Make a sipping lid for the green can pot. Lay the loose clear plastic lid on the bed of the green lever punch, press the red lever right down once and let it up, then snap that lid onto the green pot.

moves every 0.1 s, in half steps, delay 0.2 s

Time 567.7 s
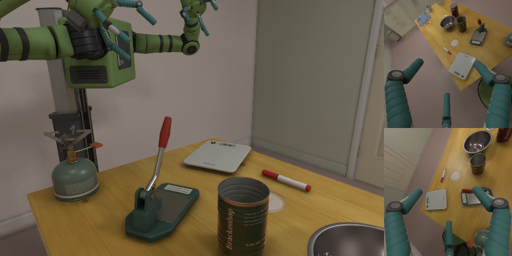C518 R470498397575566493489502401102e369498393 L510481496529560425408496461102e495498586

hold
R522518501492498507500
R555546502482496517500
R587574506471492529500
R610590509464492533500
R617598509462490537500
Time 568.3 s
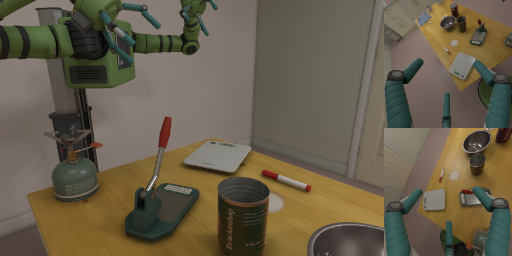C518 R475503397571570490491495401102e374494388 L510481496529560425408496461102e495498586

R617598509461492535500
R617598509461492535500
R617598509459492536500
R619598508459492536500
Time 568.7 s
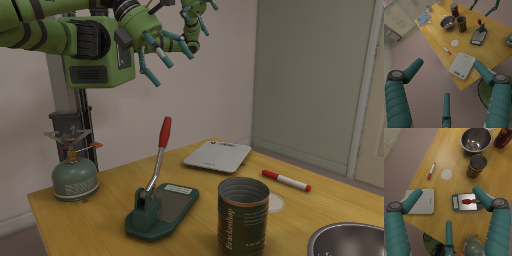C518 R493518398557579478499474403102e402489376 L510481496529560425408496461102e495498586

R619598508459492536500e708566513
R619596508459492536500e694568535
R617596509459490536500e674562550
R615596506459490536500
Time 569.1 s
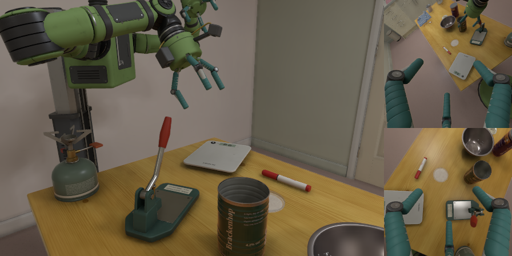C518 R511533399543583464510456411102e433498376 L510481496529560425408496461102e495498586

R610602501462492534500
R598608493466494529500
R586614484470494525500
R566618474478494518500
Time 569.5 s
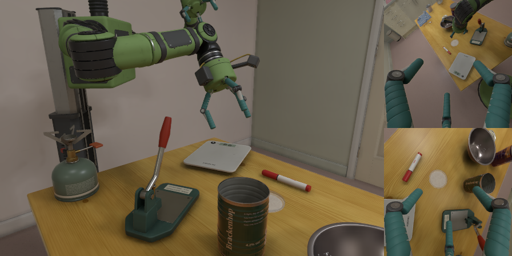C518 R528547400530581449523442422102e456507386 L510481496529560425408496461102e495498586

R551618465486496511500
R535620458
R526620454
R518600459
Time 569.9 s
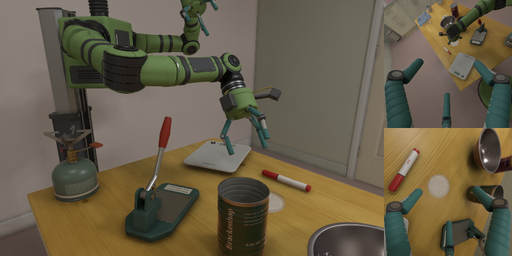C518 R537565396524578442530437428102e464514393 L510481496529560425408496461102e495498586

R510566473
hold
R501510495
hold
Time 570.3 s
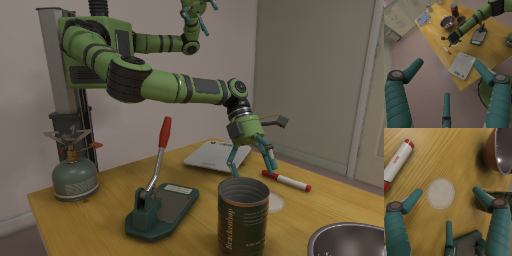C518 R539578391524578442530437428102e464518395 L510481496529560425408496461102e495498586

hold
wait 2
R502514492
R505528485
R507542477
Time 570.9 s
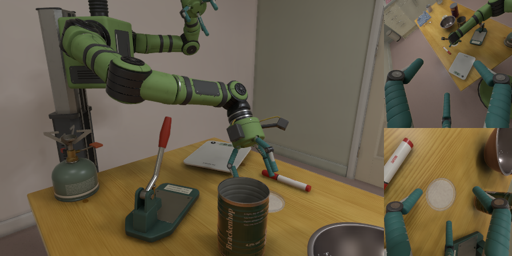C518 R539578391524578442530437428102e464518395 L510481496529560425408496461102e495498586

R510546473
R510538473
R511528475
R506516483
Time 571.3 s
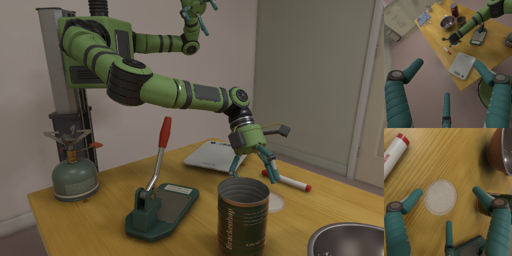C518 R540584388524578442530437428102e464521396 L510481496529560425408496461102e495498586

hold
hold
R501502497
hold
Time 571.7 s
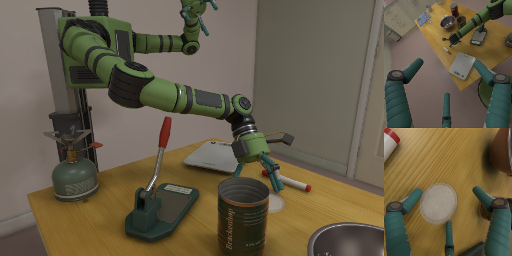C518 R541586385524578442530437428102e464521397 L510481496529560425408496461102e495498586

hold
R501502497500500500494
R501500497
hold
hold
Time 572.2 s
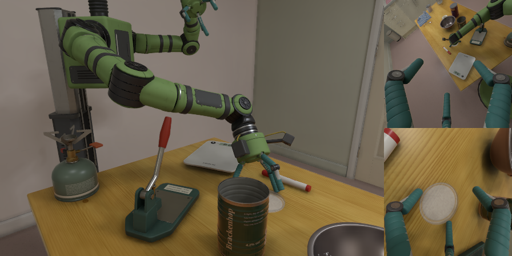C518 R541586385524578442530437428100e464521397 L510481496529560425408496461102e495498586

hold
hold
R500502500500500500507
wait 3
R498486501
R495468503
R485446507
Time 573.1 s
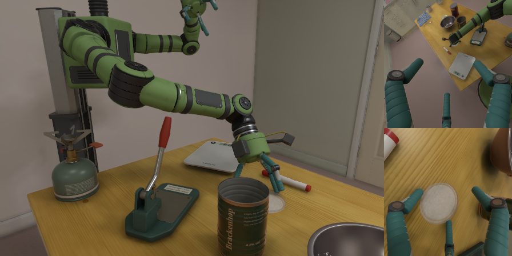C518 R541586385524578442530437428100e464521396 L510481496529560425408496461102e495498586

R477436509
R479448508
R484468505
hold
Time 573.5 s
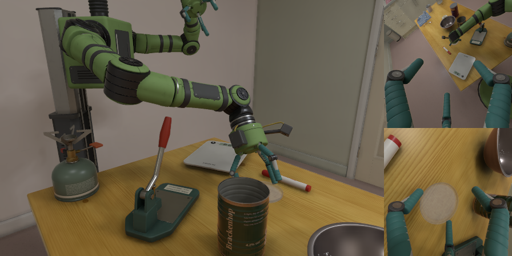C518 R539578386524578442530437428100e462518393 L510481496529560425408496461102e495498586

hold
hold
hold
R462500511
R425500522500502500500
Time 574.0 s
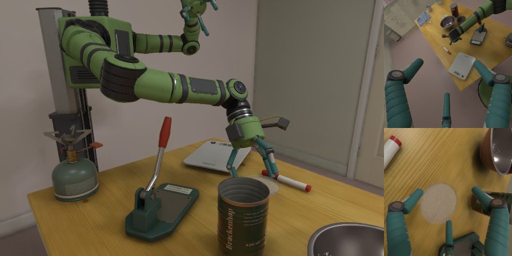C518 R538576386524578442530437428100e461517392 L510481496529560425408496461102e495498586

R387500530500504500500
R373500534500506500500
R367500535
R368502537501506502500
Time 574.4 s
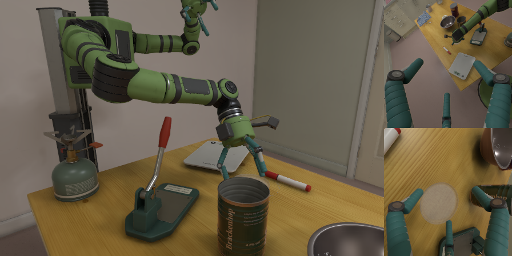C518 R528576389524578442529437428100e454516387 L510481496529560425408496461102e495498586

R368502537501506502500
R368500537501506502500
R366500536499506503500e446484476
R372500535499506503500
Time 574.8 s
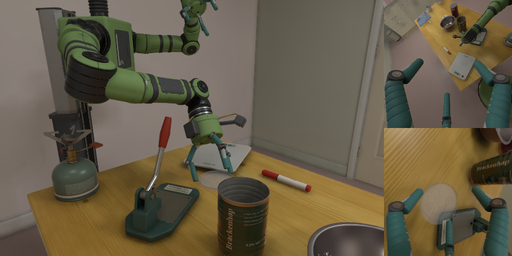C518 R508576395523578441527437427100e444515382 L510481496529560425408496461102e495498586

R403500525
hold
R476502507500502500500
hold
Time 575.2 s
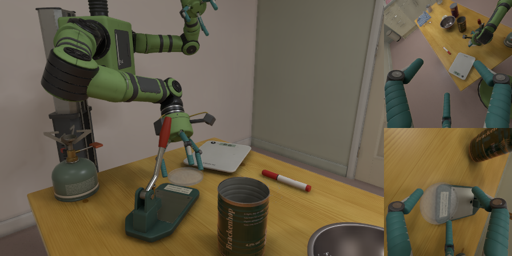C518 R490576399521578441526437427100e438513379 L510481496529560425408496461102e495498586

R498502501
hold
R498500497
R495506475
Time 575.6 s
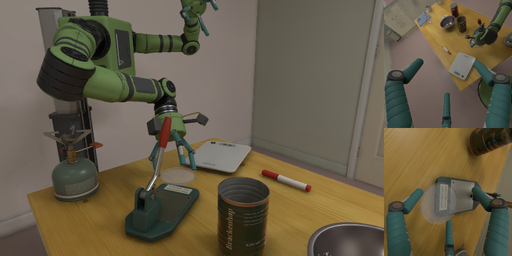C518 R489576400520578440525437426100e437513379 L510481496529560425408496461102e495498586

R487512452
R482518431
R481520425
R484522438
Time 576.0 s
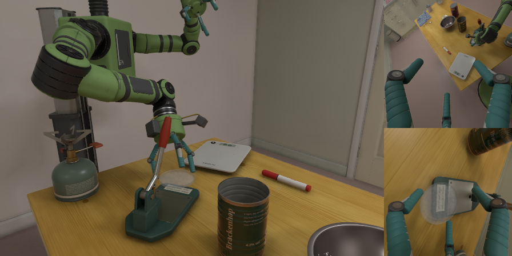C518 R487578395520578440525437427100e433511378 L510481496529560425408496461102e495498586

R488524456
R495518475
R498512489
hold
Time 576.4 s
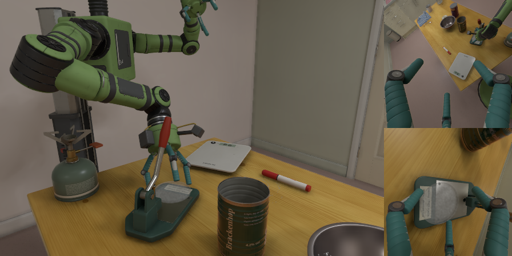C518 R485581387520578441525437426100e428508376 L510481496529560425408496461102e495498586

hold
hold
hold
R500500500500500500510
hold
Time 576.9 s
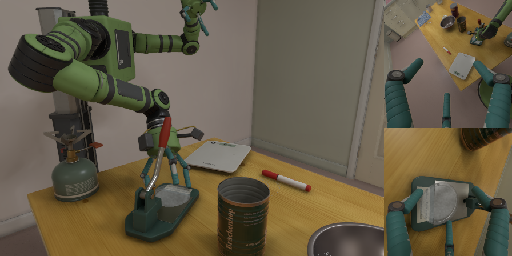C518 R485582386520578440525437426100e428508376 L510481496529560425408496461102e495498586

R499500510505506501500
R499500529514518503500
R500498547521530504500
R501498560525538506500
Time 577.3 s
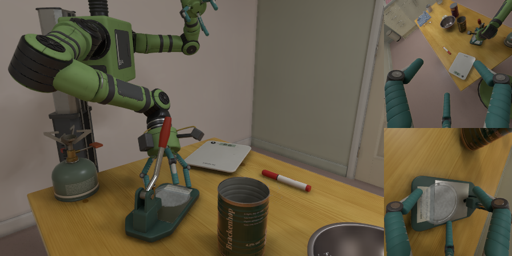C518 R485582387519579442524439425102e428508376 L510481496529560425408496461102e495498586

R500498554523534507500
R499498538
R500498519508512502500
R500500507
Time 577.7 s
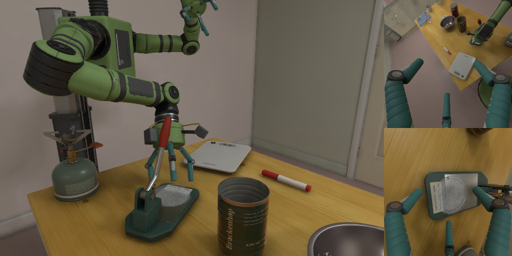C518 R485581395506586449511449415102e434511378 L510481496529560425408496461102e495498586

hold
hold
hold
R498502497500500500464
R497502490
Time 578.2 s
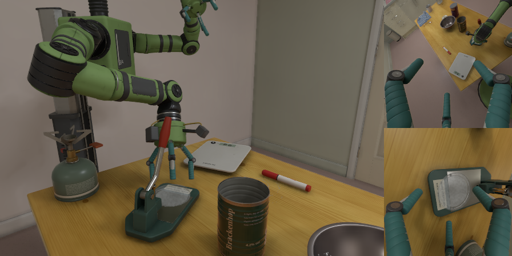C518 R485581396505586450509450414102e434511378 L510481496529560425408496461102e495498586

R489502478497500499500
R483500468493500500500
R478498460486500499500
R476496456480500498500
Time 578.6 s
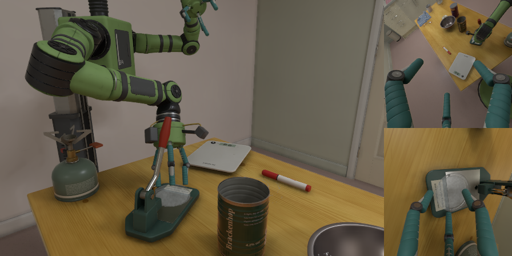C518 R484582394506586450509449414066e433510378 L510481496529560425408496461102e495498586

R477496453477500497500
R478496455477500497500
R484498465
R490496483
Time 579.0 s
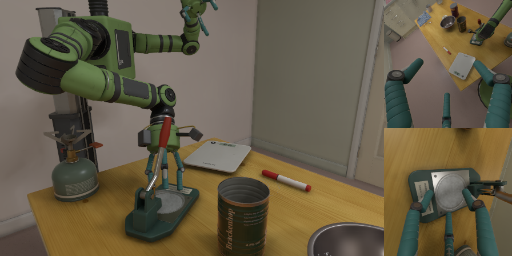C518 R480581387507580441509440420066e430509377 L510481496529560425408496461102e495498586

R502478511
R511462533
R514462536
R510474524
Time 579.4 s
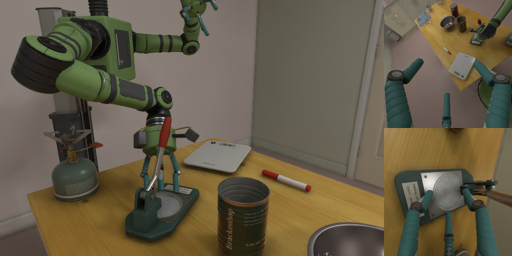C518 R480579386507578438508437423066e429508377 L510481496529560425408496461102e495498586

hold
hold
hold
hold
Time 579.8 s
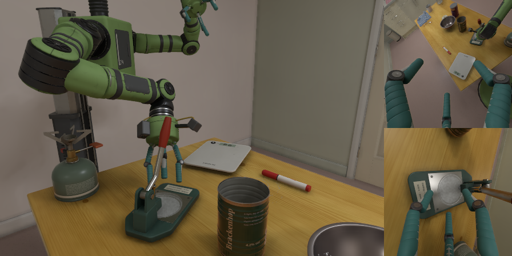C518 R481576389507578438508437423066e431509377 L510481496529560425408496461102e495498586

R513464525505492501460
R523424547513482502460
R528384558518474503460
R523362554522472506460
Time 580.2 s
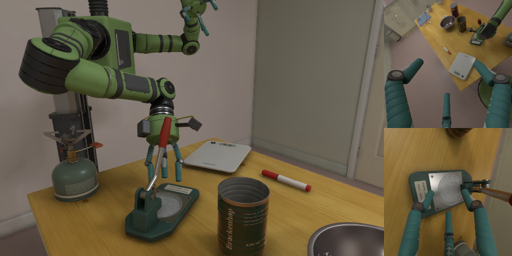C518 R482572392508579439511439422042e432508377 L510481496529560425408496461102e495498586

R513354541522472506479
R506348529521472508500
R500348519521472508500
R497354507521474508500
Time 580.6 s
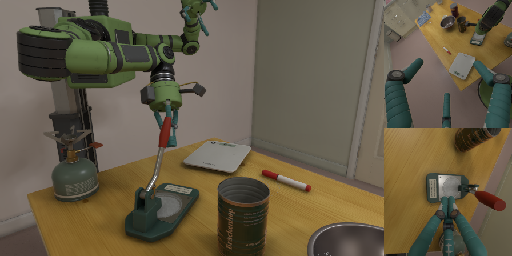C518 R485554399514585449522447418002e431503376 L510481496529560425408496461102e495498586

R496384477517478506500
R496422446514484503500
R496472435
R497510444
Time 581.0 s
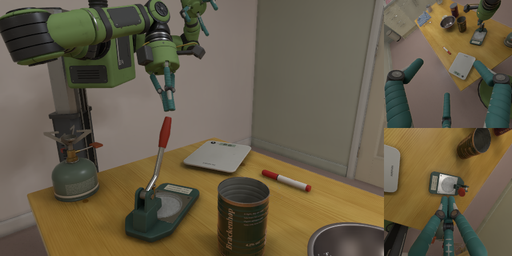C518 R485532398516591461536458417002e424495375 L510481496529560425408496461102e495498586

R501536474
R508548502
R514552524
R517554536500500500500
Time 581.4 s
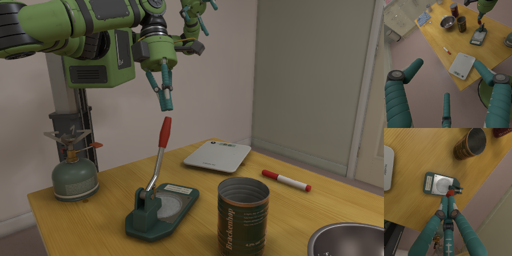C518 R484533391517591463538459417002e418493374 L510481496529560425408496461102e495498586

R517562536
R515566533
R515570528
R512572523
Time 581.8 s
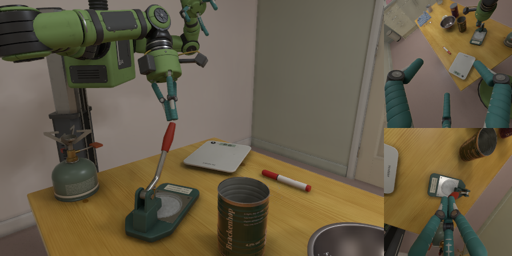C518 R487540397518591463538459417002e422495375 L510481496529560425408496461102e495498586

R508570514
R504564507
R501550497
hold
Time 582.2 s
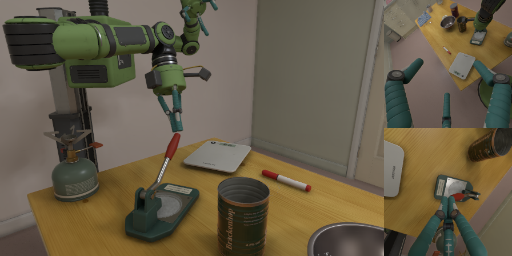C518 R489549402519591462537458418002e428500375 L510481497529560425408496461102e495498586

hold
hold
hold
hold
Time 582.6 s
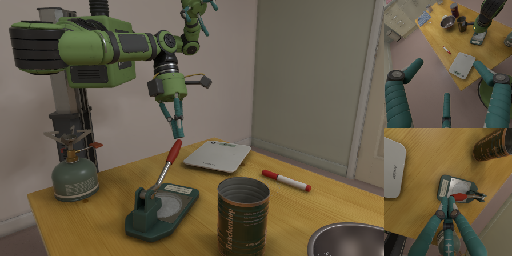C518 R490553404518591464538459417002e429501375 L510481497529560425408495461102e495498586

R493484476
R491458470
R487434459
R483426452
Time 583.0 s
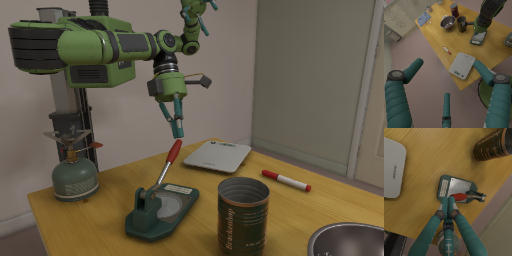C518 R489552404518591464538460417002e428501375 L510481497529560425408496461102e495498586

R480426444
R480426444
R484426458
R493430481
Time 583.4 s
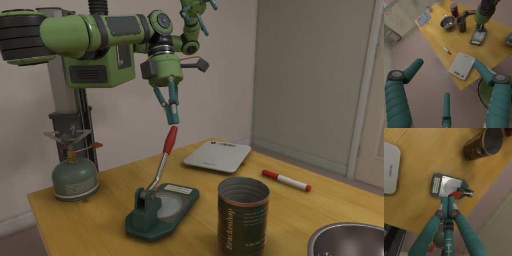C518 R486540396517591463538460417002e422495375 L510481496529560425408496461102e495498586

R509458527
R519498563497500499500e575520504
R520550560492500498500e566526505
R511592531488502496500
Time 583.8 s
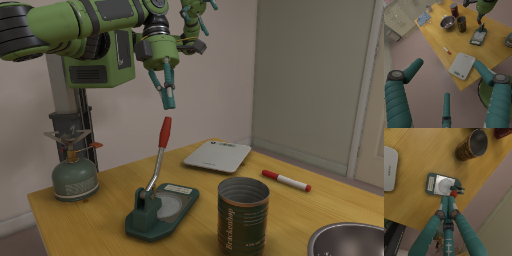C518 R486532397517591463538459417002e424495375 L510481496529560425408496461102e495498586

R499620491485502495500
R492632467486502492500
R488634456483502491500
R488632453485500490500
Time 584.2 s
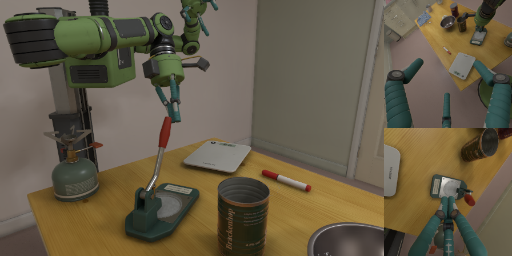C518 R488544400518589457536454419002e428498375 L510481496529560425408496461102e495498586

R486626450487500494500
R482620446490500495500
R476612440
R473600439
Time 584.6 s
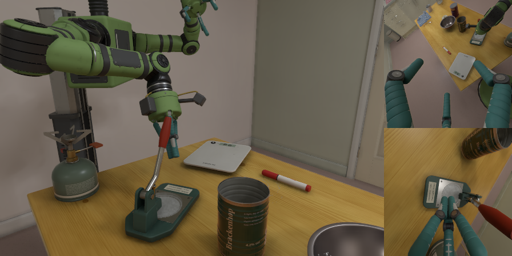C518 R486566392521584450533446423002e424501375 L510481496529560425408496461102e495498586

R478570455
R486540473
hold
hold
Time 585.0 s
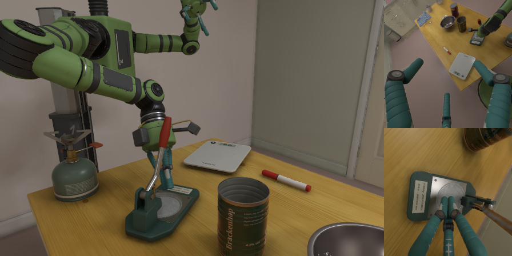C518 R483579384522583449533444424002e420501375 L510481496529560425408496461102e495498586

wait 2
R498508497
R498514492
R496522489
R496524489
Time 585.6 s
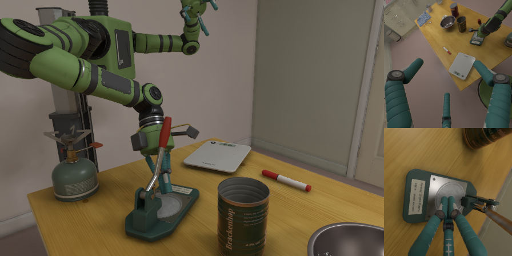C518 R482580383522583449533444424002e420501375 L510481496529560425408496461102e495498586

R497518495
R499510503
R505504513
R509504523
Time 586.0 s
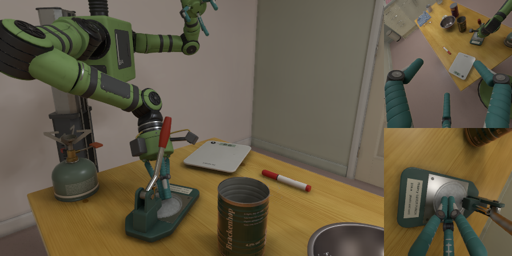C518 R482583382522583449533444424002e420502375 L510481496529560425408496461102e495498586

R513504530
R516504535
R520504542
R523504549
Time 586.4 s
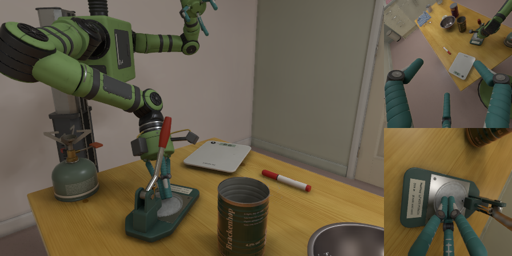C518 R482583384522582448532443424002e422503375 L510481496529560425408496461102e495498586

R527504556
R525504557e546530510
R522504545
R512500528
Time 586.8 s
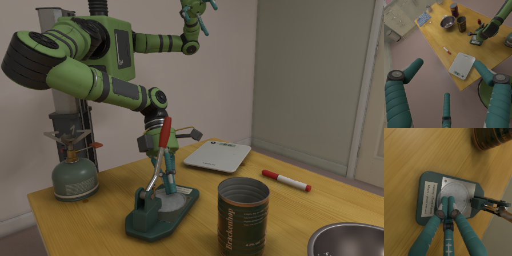C518 R485583391522582447532443424002e428508376 L510481496529560425408496461102e495498586

R505482509
R498464497
R497460490
hold
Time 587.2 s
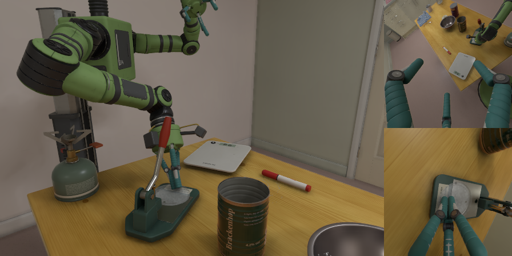C518 R487582395522583449533444424002e430509377 L510481496529560425408496461102e495498586

hold
hold
hold
hold
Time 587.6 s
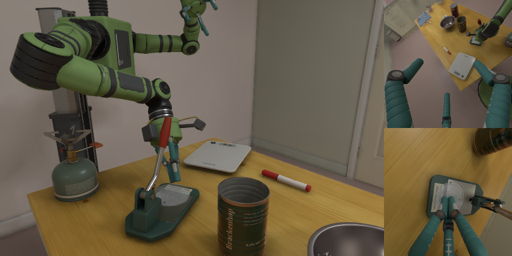C518 R487578394522583449533444424002e428507376 L510481496529560425408496461102e495498586

R491500493491508496540
R483500487483516494540
R481502488483516494540
R488500491488512496540
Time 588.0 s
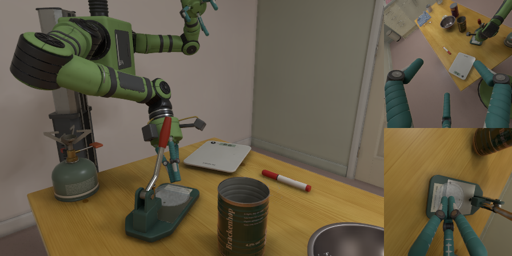C518 R487578394522582447531443424012e429507376 L510481496529560425408496461102e495498586

R495500496495506499540
R499500498499502498540
R500500500500500500521
hold
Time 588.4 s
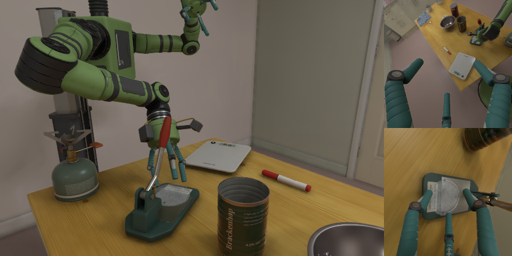C518 R485578392520578441525437426093e430509377 L510481496529560425408496461102e495498586

R500500500500500500500
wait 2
R501510486
R500518472
R501524462
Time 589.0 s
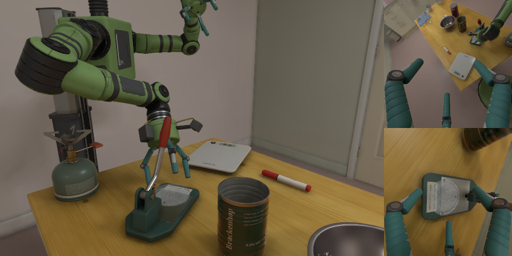C518 R485578392521578441525437426102e430509377 L510481496529560425408496461102e495498586

R502520464
R503514475
hold
hold
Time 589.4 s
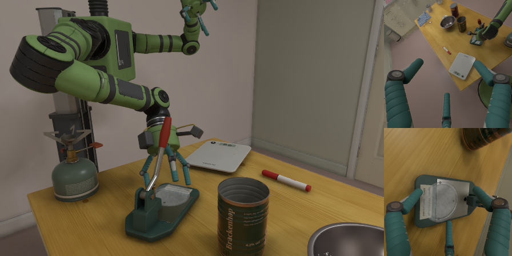C518 R485581387520578441525437426102e428508376 L510481496529560425408496461102e495498586

hold
hold
R500500500500500500494
hold
hold
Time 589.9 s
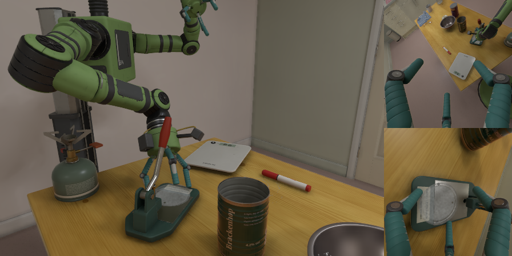C518 R485582386520578441525437426102e428508376 L510481496529560425408496461102e495498586

hold
R500502500500502500506
hold
hold
hold
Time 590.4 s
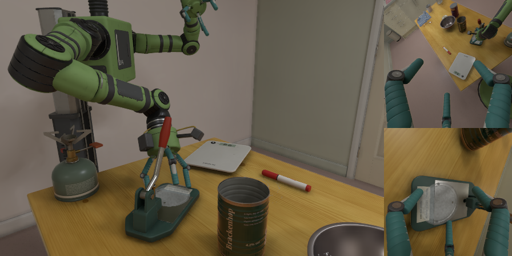C518 R485582386520578440525437426100e428508376 L510481496529560425408496461102e495498586

R502490508
R506476517500498500500
R509464534
R513456548
R514454562
